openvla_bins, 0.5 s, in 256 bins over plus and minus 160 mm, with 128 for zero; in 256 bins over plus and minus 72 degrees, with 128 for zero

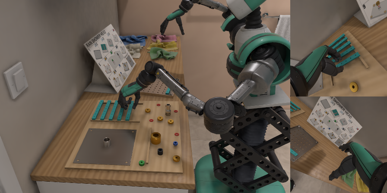R 159 -367 1434, 3 87 49, -99 -2 11, 96, tips 15 -12 123, 21 106 124, 4 106 125, -13 107 122, -28 104 102. L -68 43 1117, -1 87 50, 100 6 -8, 20, tips 15 -29 124, 24 -65 126, 6 -65 126, -10 -41 66, -21 -39 59. Base. Camera 625, -3 -87 -49

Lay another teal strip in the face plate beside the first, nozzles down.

128 128 128 128 128 128 255 128 128 128 128 128 128 128 128 128 128 128 128 128 128 128 128 135 133 128 128 128 49 128 126 127 128 130 128 128 130 128 128 128 128 128 128 128 128 128 128
